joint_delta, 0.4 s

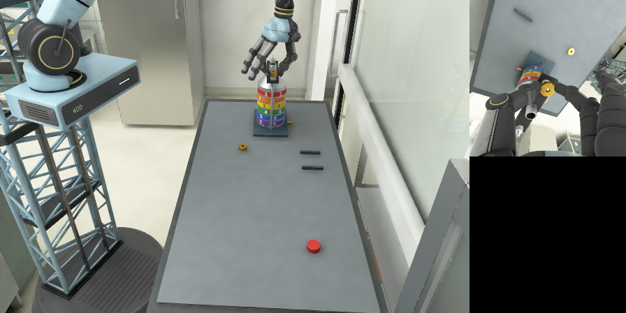R joints -64 40 -33 93 22 61 155, 576 438 263, -8 -9 -99, -66 -74 13, 22, tips 0 -24 175, 30 96 176, 0 22 178, -30 95 177. Torso joints 652. Base. Camera 1009 -757 787, -36 74 -57, 90 43 -1

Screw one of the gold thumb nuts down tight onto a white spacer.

R509493525500465494399503t500499499i500500500m500502499r500500500 B500500500
